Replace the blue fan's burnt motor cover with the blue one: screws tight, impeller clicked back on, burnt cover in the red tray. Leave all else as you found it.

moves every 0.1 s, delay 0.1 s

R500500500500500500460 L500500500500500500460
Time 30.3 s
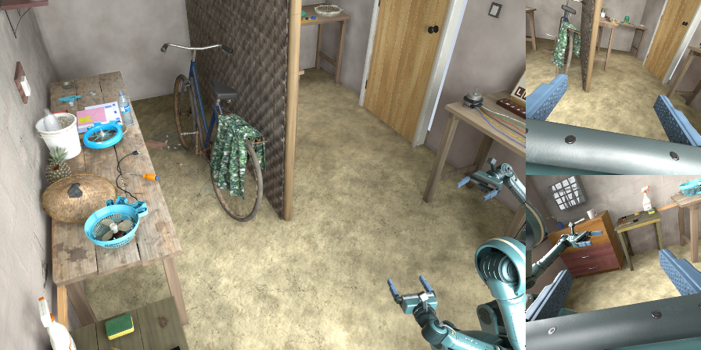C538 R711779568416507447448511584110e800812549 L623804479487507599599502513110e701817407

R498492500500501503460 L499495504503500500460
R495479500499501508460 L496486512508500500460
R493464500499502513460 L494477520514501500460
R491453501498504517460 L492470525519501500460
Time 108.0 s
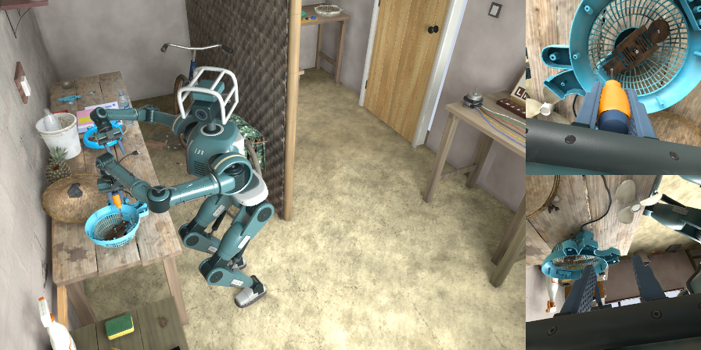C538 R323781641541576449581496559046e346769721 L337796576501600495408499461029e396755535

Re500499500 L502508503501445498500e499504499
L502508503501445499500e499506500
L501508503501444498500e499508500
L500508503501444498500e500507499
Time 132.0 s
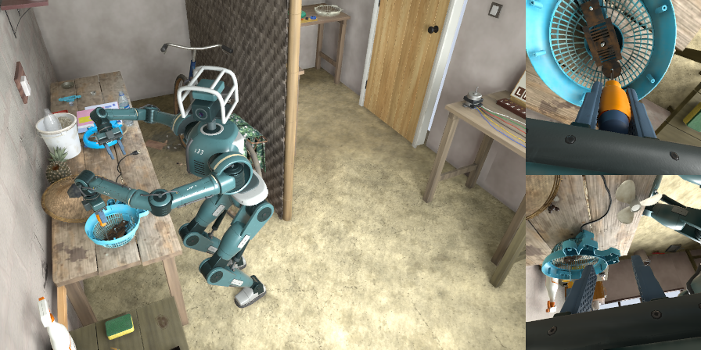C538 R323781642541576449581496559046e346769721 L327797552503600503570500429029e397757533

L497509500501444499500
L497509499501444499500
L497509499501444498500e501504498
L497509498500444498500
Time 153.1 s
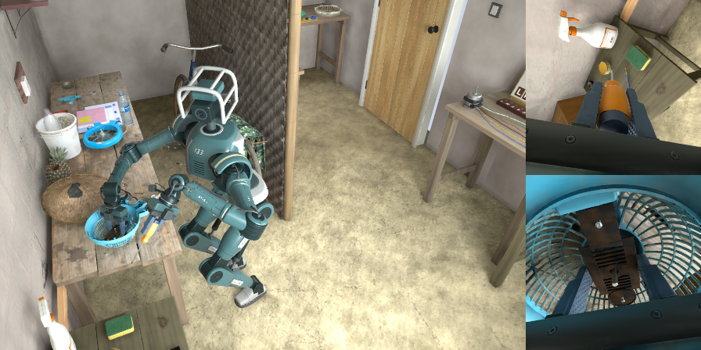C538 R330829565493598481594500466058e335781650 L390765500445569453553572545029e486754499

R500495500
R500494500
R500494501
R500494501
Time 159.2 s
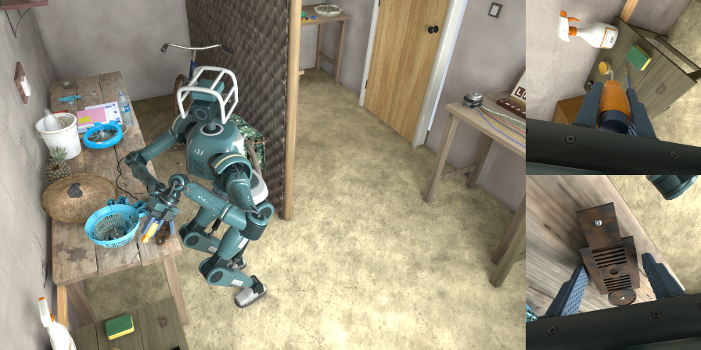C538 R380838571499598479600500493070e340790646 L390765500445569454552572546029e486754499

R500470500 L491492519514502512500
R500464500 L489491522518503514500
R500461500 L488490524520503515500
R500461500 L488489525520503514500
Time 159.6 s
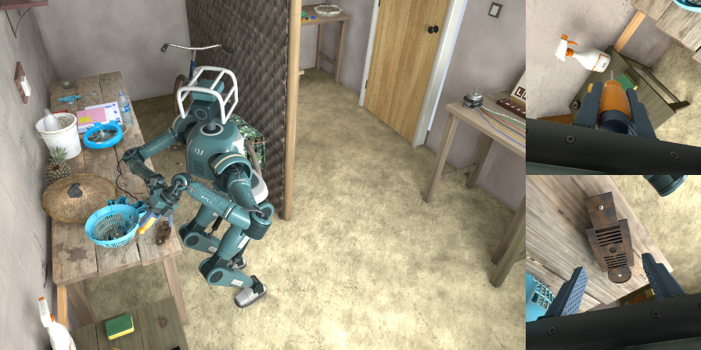C538 R380824571499598479600500493070e339785644 L386762509431567472542568560029e488754500

R500461500 L488488525520504513500
R499462501 L488489525521505512500
R499461501500498501500e494473496 L489489524521505511500
R497460502498496501494e492464500 L489488524521505511500
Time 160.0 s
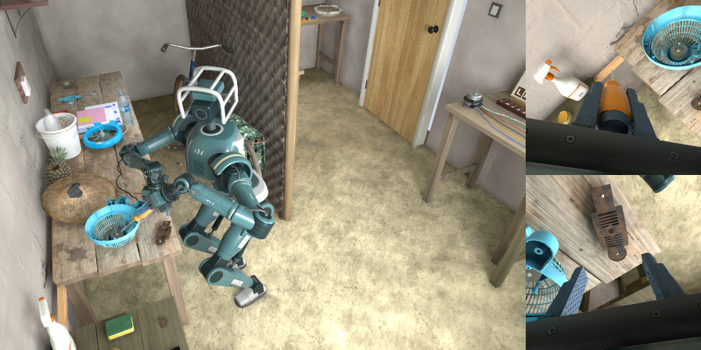C538 R380808571499598479600500493070e338777641 L381757520419558496534553577029e491755501

R494459505495493501500e491468508 L489488525522505510500
R490459509493489501500e490478517 L489489525523506508500
R485460513490484502494 L490488525522507507500
R482462515487480504500 L490488524522507507500
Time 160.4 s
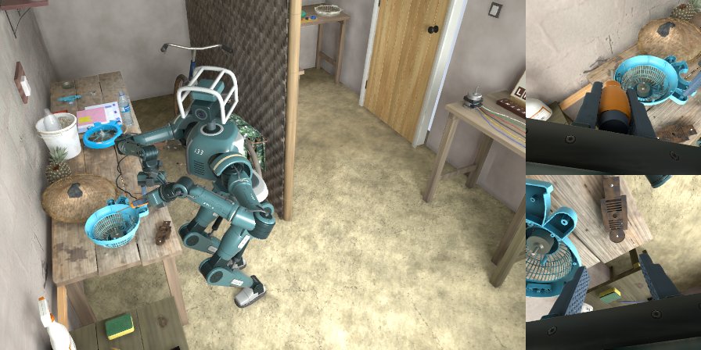C538 R376787575501595468599503510058e332763647 L376752532413543523537527589029e492755501

R481462516485479505494 L490488524522508506500
R480462516484479506500 L491488524522509505500
R480462517484480508494 L491487524522509504500
R480462517484481509500 L491488525522510503500
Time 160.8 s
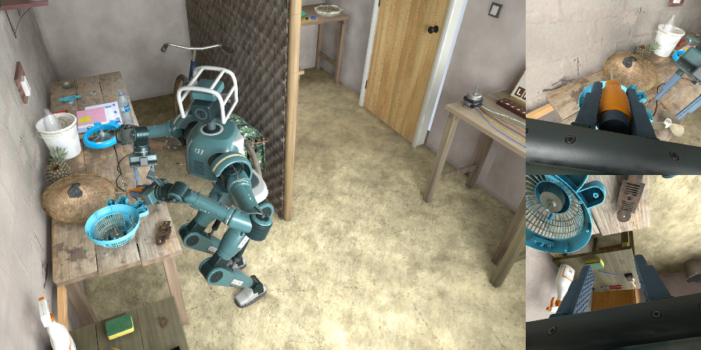C538 R367771582505585448591518538046e329762665 L372746542415525545547499588029e488757500

R481462517484481510494 L492488524522511502500
R481462516484481510500 L492487523522511501500
R480461516484482511494 L492487524521512501500
R480461517483484512500 L493488524521513500500
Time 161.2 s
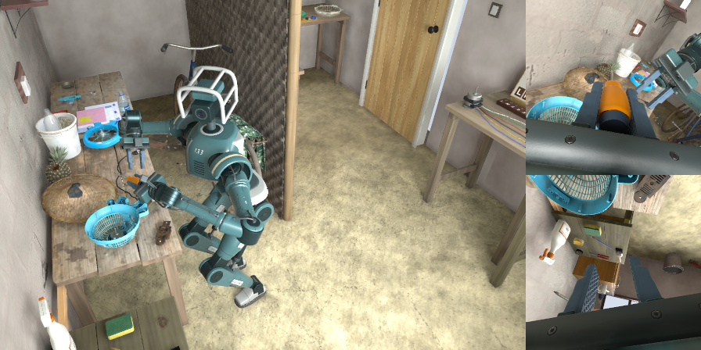C538 R360756589509574433576538553036e328763676 L370742552422509562559476577029e483760498

R480461517483485513500 L493488523521513499500
R480460517483485514500 L493487523520514499500
R480460518483486515500 L493487523519515499500e463530501
R481461517483487515500 L494488521518515498500e461536505
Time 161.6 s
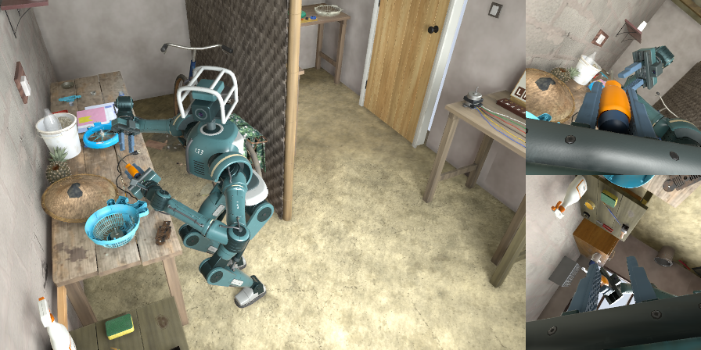C538 R352739597513557419553565554034e330765686 L367736562436489576572455553029e470767497

R484467515485490514500 L495490518515514498500e464534508
R488475511488493511500 L496492514511511499500e472525508
R493486506493496506500 L498496508506506499500
hold
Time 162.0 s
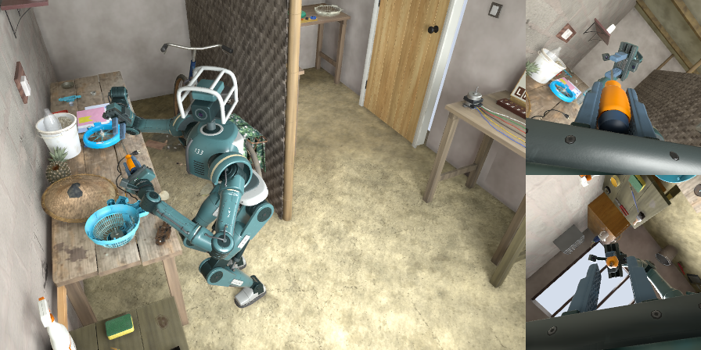C538 R345726603515543411532583545034e331766691 L365732569451475583578445529029e455780500

hold
L500500500500500500500
R500500500
hold
R501500497
R504501493499501499500
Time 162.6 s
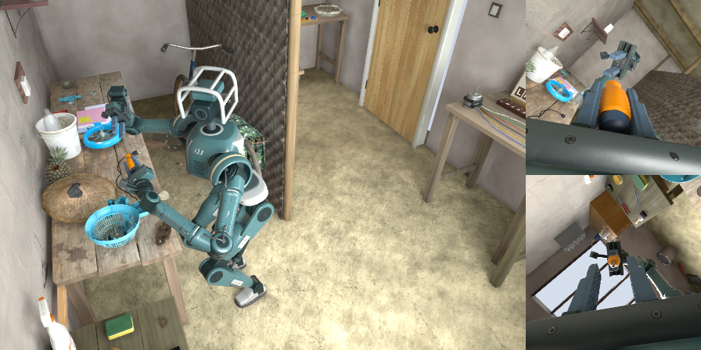C538 R345726603515542411532584545034e331766690 L365732569451474583578444528029e454781500

R506502488498501499500
R508503484497501499500
R508504482497502499500
R509504482
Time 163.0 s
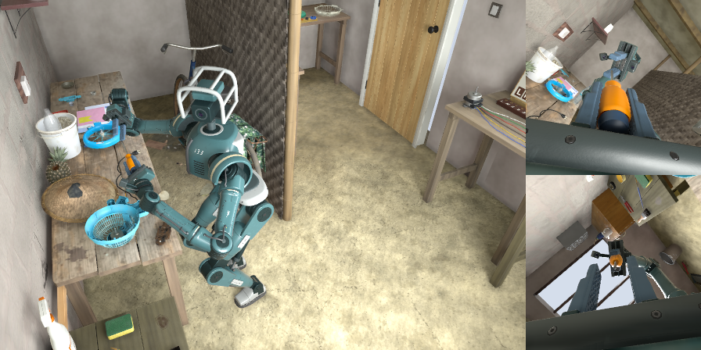C538 R347726598514540409533584542034e330767688 L365732569451474583578444528029e454781500

R510504482499501500500
R510504482499500500500
R509504484
R507503487
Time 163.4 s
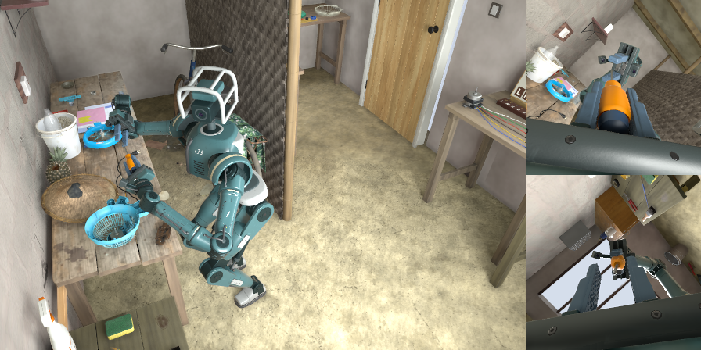C538 R351728590513538408534585540034e330768683 L365732569451474583578444529029e454781500

R505502491
hold
hold
hold
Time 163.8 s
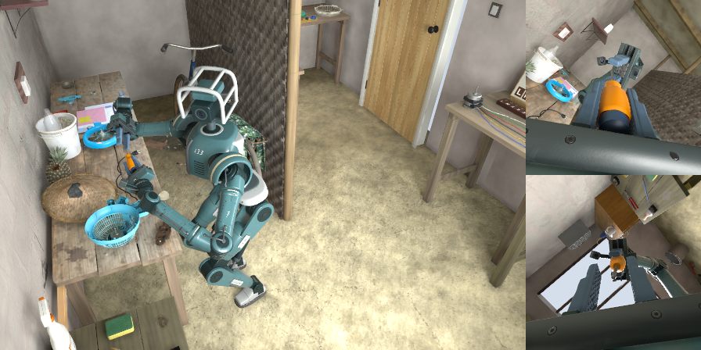C538 R353729586513538408534585540034e329767679 L365732569451474583578444529029e454781500

R500500500500500500466
hold
hold
hold
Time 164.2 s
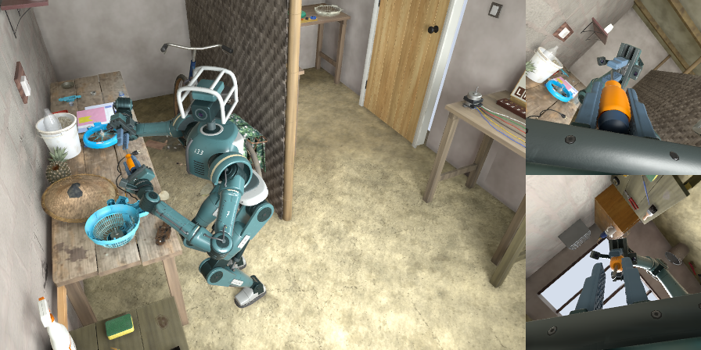C538 R353729586513538408534585540018e329767679 L365732569451474583578444529029e454781500

hold
hold
hold
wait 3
L500500500500500500527
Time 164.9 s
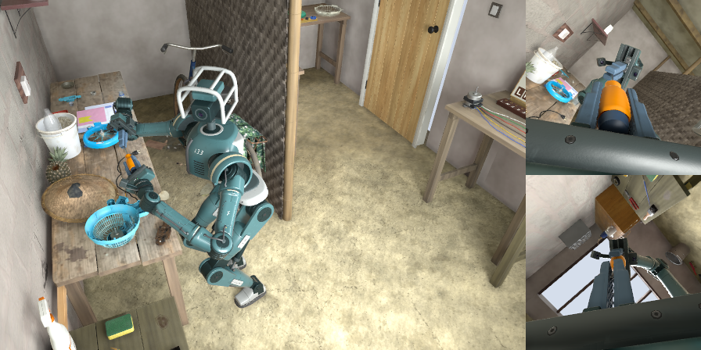C538 R353729586513537408534585540004e329768680 L365732569451474583578444528029e454781500

hold
hold
hold
hold
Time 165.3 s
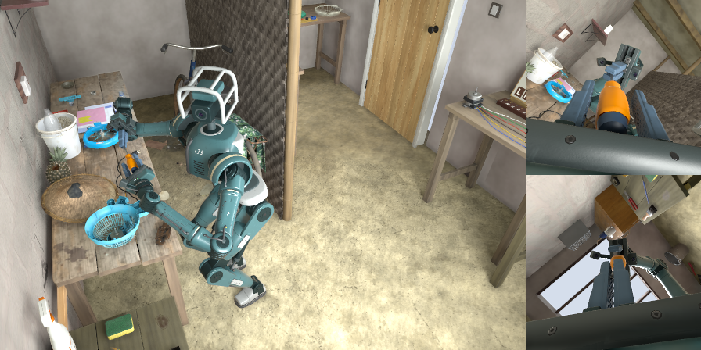C538 R353729586513538408534585540004e329767679 L365732569451474583578444528053e454782500

hold
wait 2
L502501497
L505503492
L510505485
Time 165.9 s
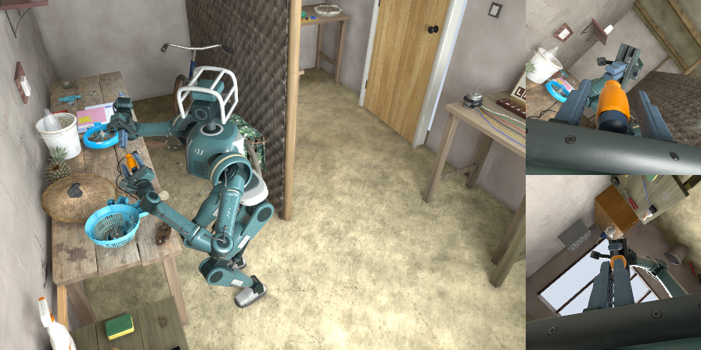C538 R353729586513538408534585540004e329767679 L365732568451474583578444528056e455782500

L515507477e518511503
L518509472e520515505
L518510470e520514506
L517509473e518512506
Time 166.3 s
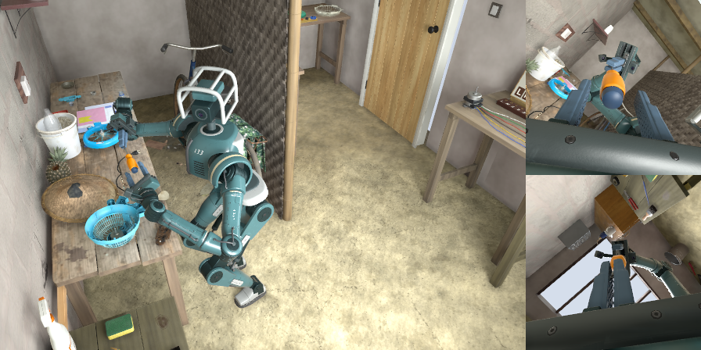C538 R353729586513538408534585540004e329767679 L372736556451474583578444529056e465787502

L514507478e513510505
L509505485e506508504
hold
L501500499
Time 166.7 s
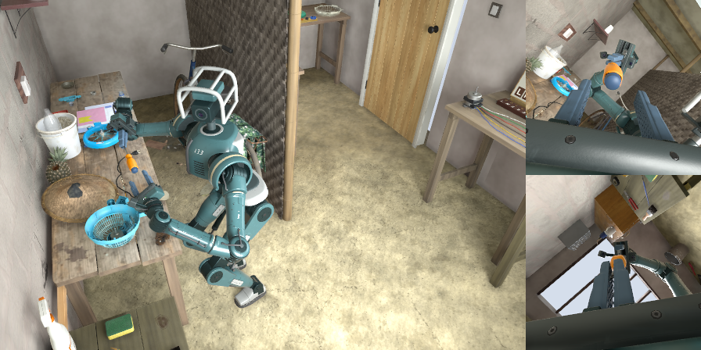C538 R353729586513538408534585540004e329767679 L376738549451474583578444529056e469790503

hold
hold
R487500507499503500500
R473499515499507501500
R461499523499510502500
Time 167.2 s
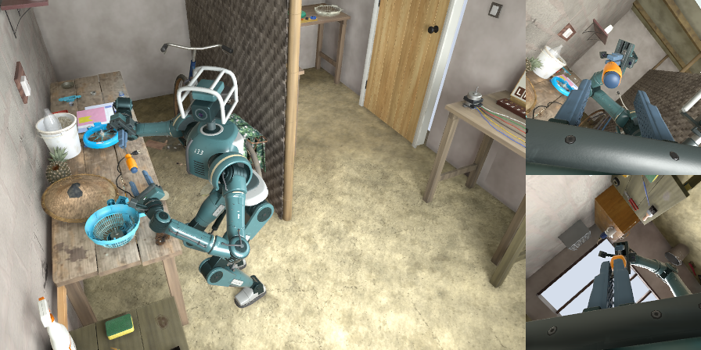C538 R352729587512538408534585539004e329768681 L376738549451474583578444528056e469790503

R454500527499512503500
R451500531499513504500
R451499533499513504500
R452499534500513504500
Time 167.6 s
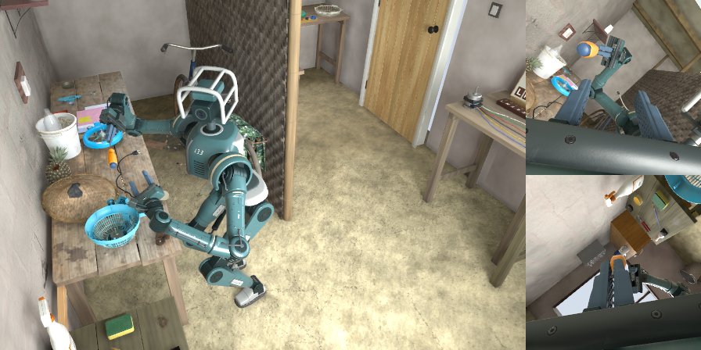C538 R333729599495537407537587532004e332770694 L376738549451474583578444528056e469790503

R453499535501513504500
R456500538502513504500
R458500540503514504500e513494529
R460500543504514503500e514492528
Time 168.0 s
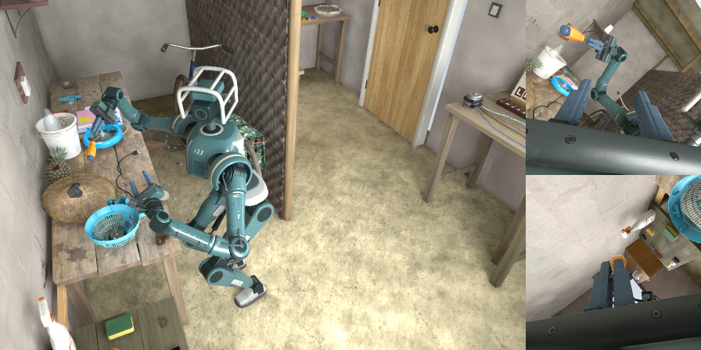C538 R311729617472538412537589526004e339769709 L376738549451474583578444528056e469790503

R464501546506514503500e514491526
R468502548508513503500e514490524
R471501551508513504500
R474500553509513504500
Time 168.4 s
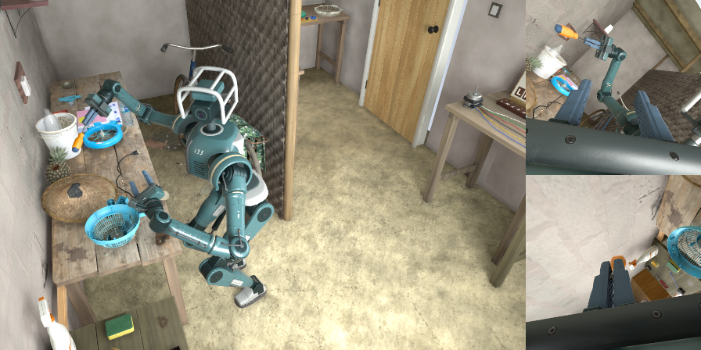C538 R298730635456543421538588527004e343766718 L376738549451474583578444528056e469790503

R478501554511513503500
R482501556512513502500
R485502557512512502500
R489502558513512502500
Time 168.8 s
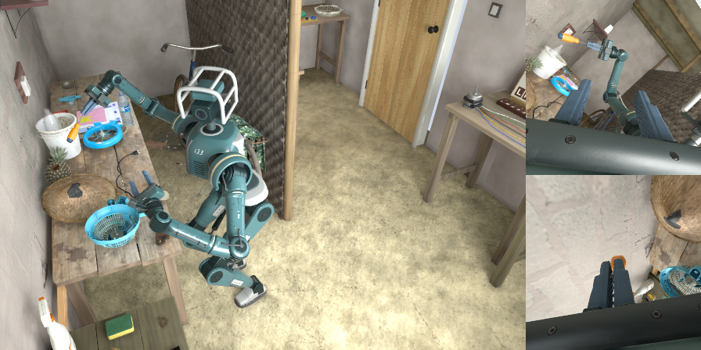C538 R288730658441552439540585533004e351761727 L376738549451474583578444528056e469790503

R492502559514511502500
R495501559515511502500
R498502560516511501500
R500504560516510500500
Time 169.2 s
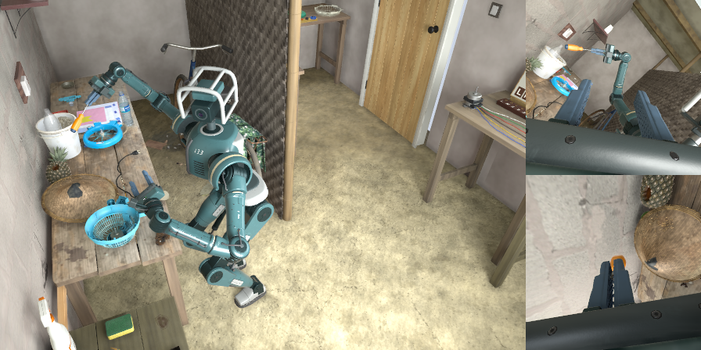C538 R285731687430562465546577545004e362755736 L376738549451474583578444528056e469790503

R503505560517510500500
R506506559518510500500
R509507558519509499500
R512508557519508499500
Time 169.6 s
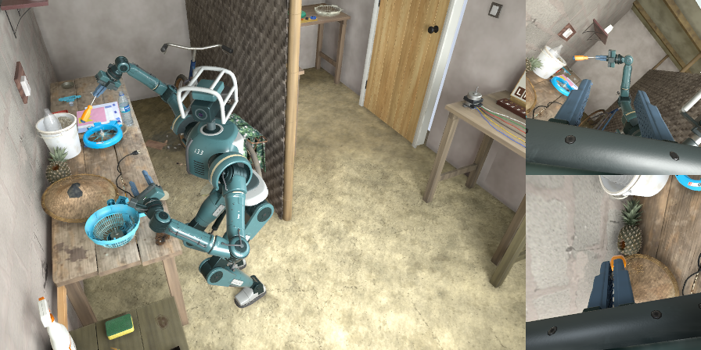C538 R287733710427568489552565555004e373749742 L376738549451474583578444528056e469790503

R515509557520508498500
R517510555521508498500
R518512551521508497500
R519514548521508496500
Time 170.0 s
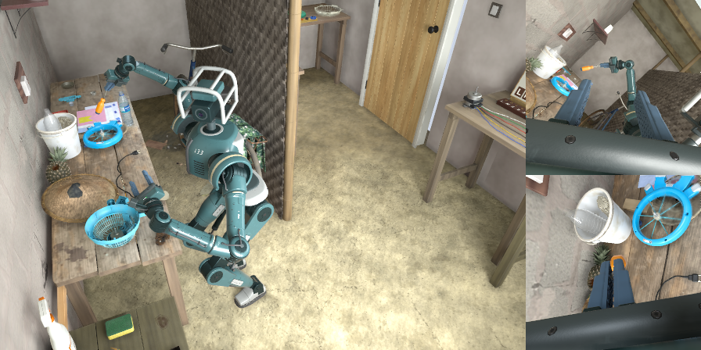C538 R294738737431569522563542566004e393741747 L376738549451474583578444528056e469790503

R520515546521507495500
R521516543521507495500
R521516540521506495500e526494500
R519514533518505495500e520495499
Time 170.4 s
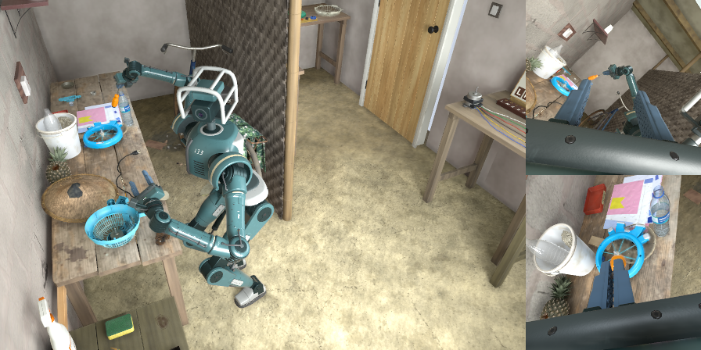C538 R304744757440562550572516567004e406738747 L376738549451474583578444528056e469790503

R515511525514505495500e514496499
R508506513508503497500e507496499
hold
hold
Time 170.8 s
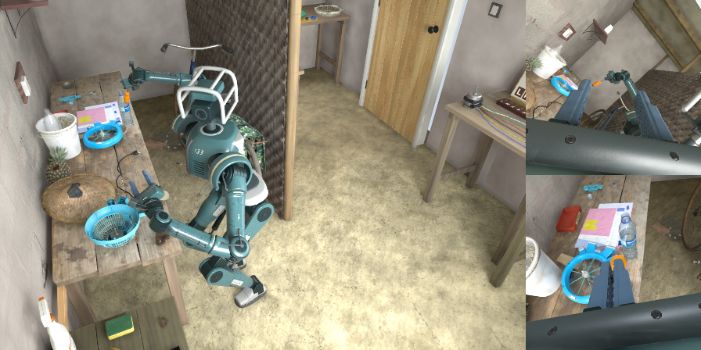C538 R309748765446556563576500565004e409737747 L376738549451474583578444528056e469790503

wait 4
R500499500
hold
hold
hold
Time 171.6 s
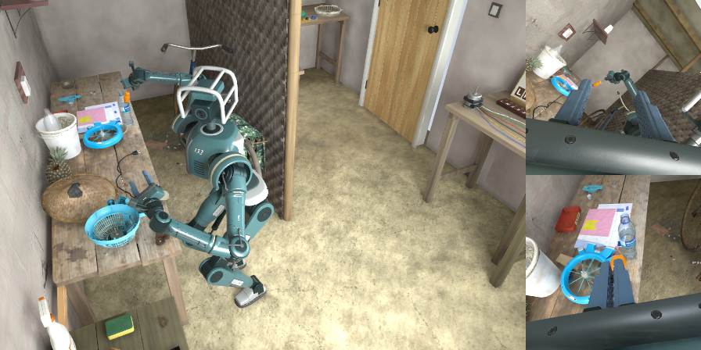C538 R309748765446556563576500565004e409736747 L376738549451474583578444528056e469790503

B500499500
B501496500
B503492500
B504487500
B506483500
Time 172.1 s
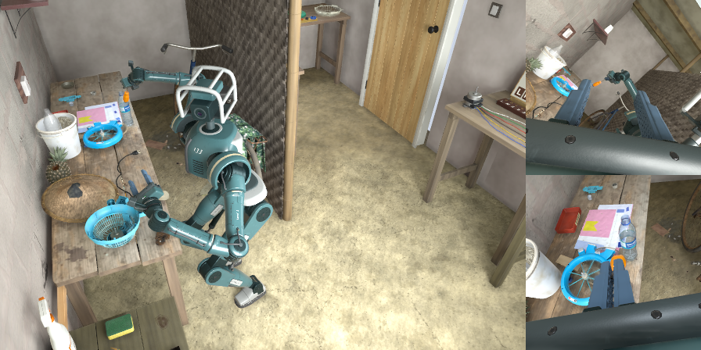C538 R307748767446556563576500565004e408736748 L375738551451474583578444528056e468790504

B507478501
B508475501
B509472501
B510469500
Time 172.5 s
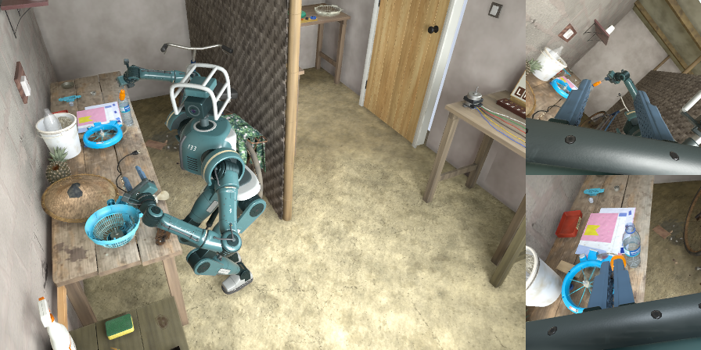C538 R299748773446556563576500565004e401736754 L367738558451474583578444529056e461790511

B511466500
B511465500
B511463501
B512462501
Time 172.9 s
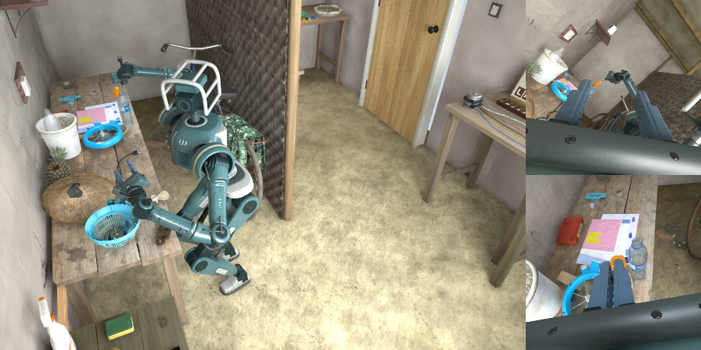C538 R286748785446556563576500565004e387736767 L354738569451474583578444529056e447790523

B512462501
B512462501
B512463501
B512464500
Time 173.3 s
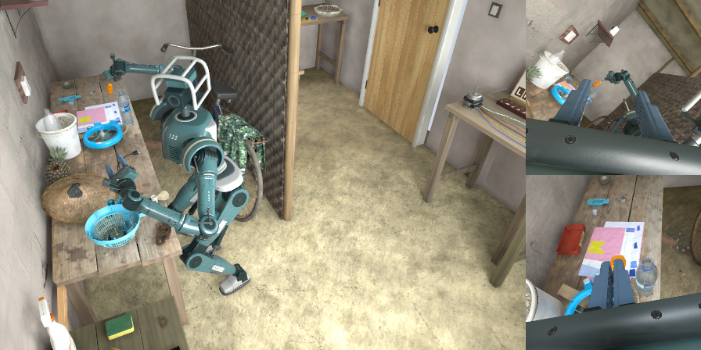C538 R275748795446556563576500565004e377736776 L343738579450474583578444529056e438790532

B511465500
B510467500
B510470501
B509474501
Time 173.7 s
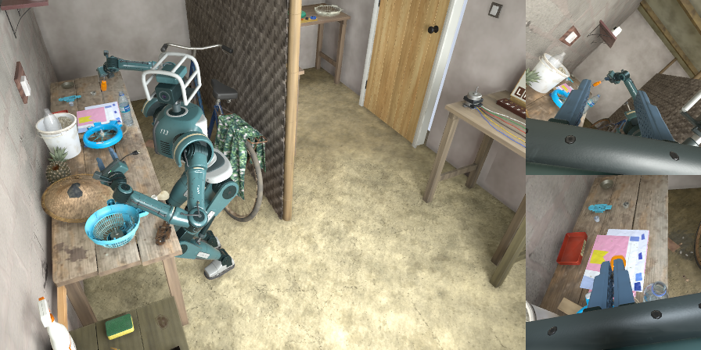C538 R263748805446556563576500565004e365736786 L332738590450474583578444529056e426790543

B508477501
B506481500
B505484500
B503489500
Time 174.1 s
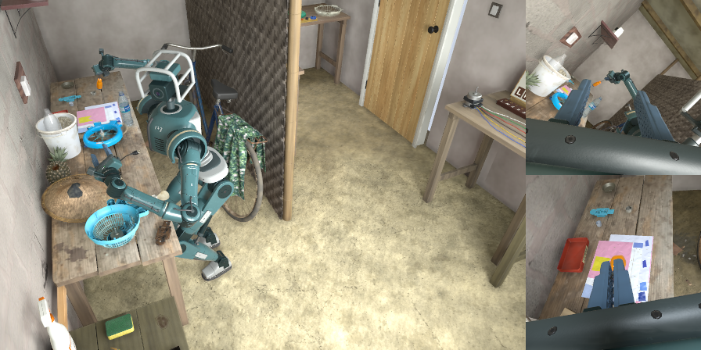C538 R255748811446556563576500566004e356736793 L324738596450474583578444529056e418790550

B502493500
hold
B500497500
B499493500
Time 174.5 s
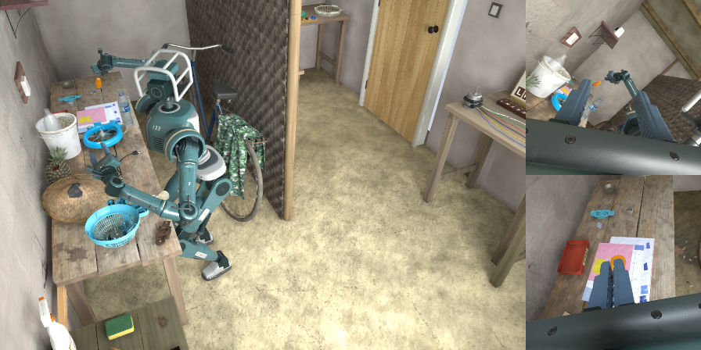C538 R253748813446556563575500566004e354736795 L322738598450474583578444529056e415790552

B498488501
B497484501
B496479501
B495475501
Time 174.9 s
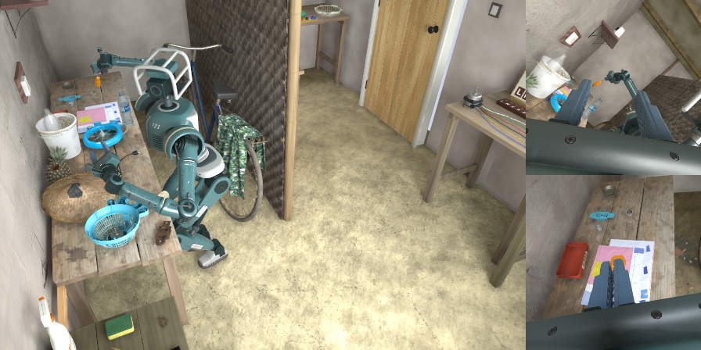C538 R250748819445556563575500566004e351736802 L320738604450474582577444529056e413790559

B495472501
B494469501
B494466502
B493464502
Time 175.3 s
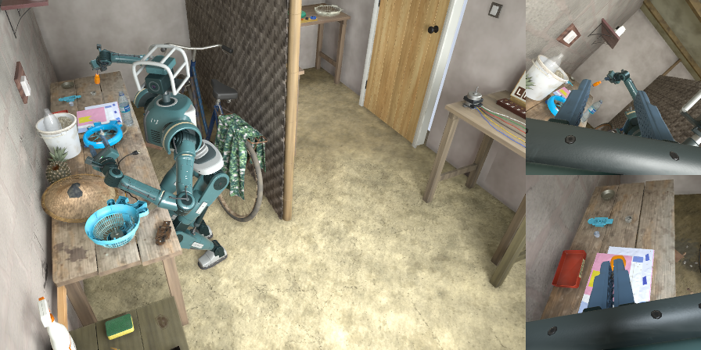C538 R246748829445556562575500566004e347736811 L316738614450474582577444529056e410790568

B493463502
B493463502
B493462502
B493463501
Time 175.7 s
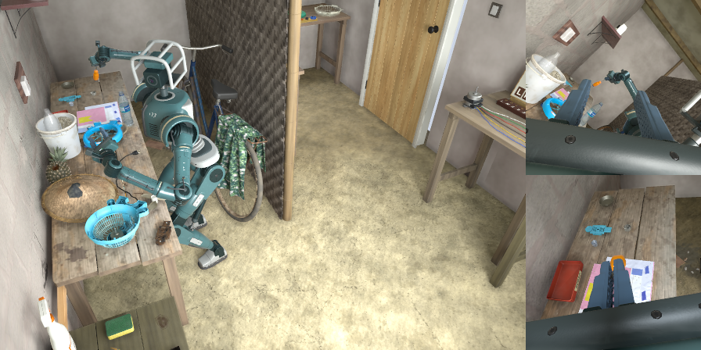C538 R239748844445556562575500566004e341736825 L311738629449474582577444530056e405790583

B493464501
B494465502
B494467502
B495469501
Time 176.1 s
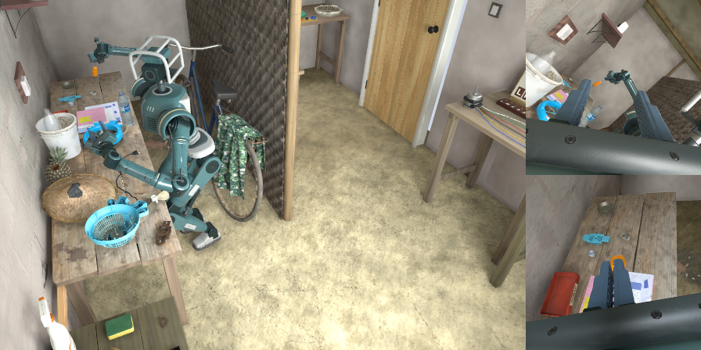C538 R232748859445556562574500567004e333736844 L305738645449474582577444530056e399790601

B495473501
B496476501
B496481501
B497485501
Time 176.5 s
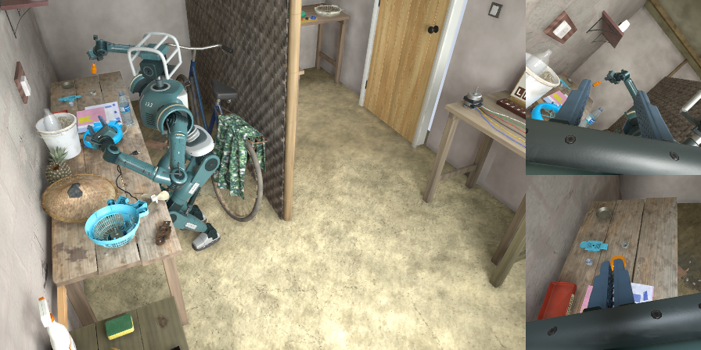C538 R228748868444556562574500567004e330736852 L302738654448474582577444531056e396790610

B498489501
B499493500
hold
hold
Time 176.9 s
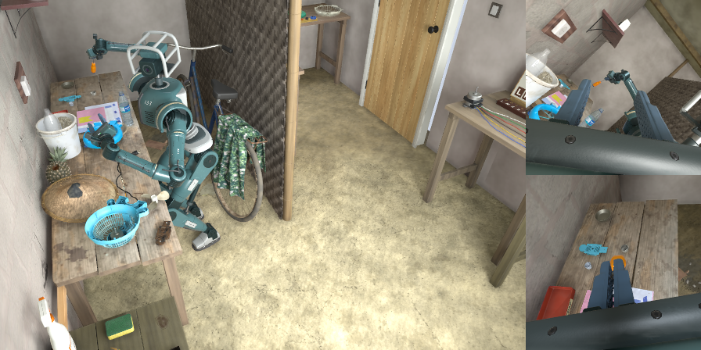C538 R227748872444556561574500567004e328736856 L300738658448474582577444531056e394790614

hold
hold
hold
R493509501501499501500
R484520503502497502500
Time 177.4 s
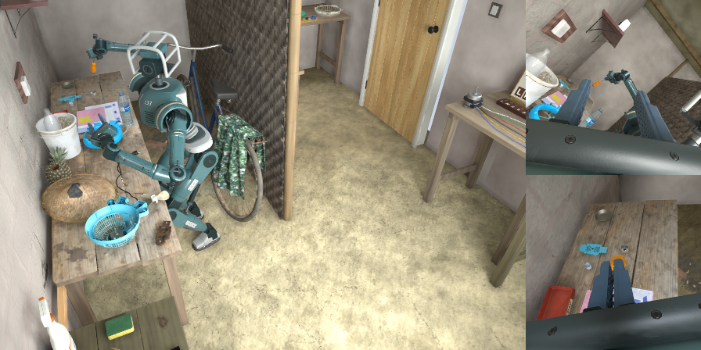C538 R227748872444556561574500567004e328736856 L300738658448474582577444531056e394790614

R476530504502496503500
R473535505503496504500
R471538504503495504500
R471538505503495504500
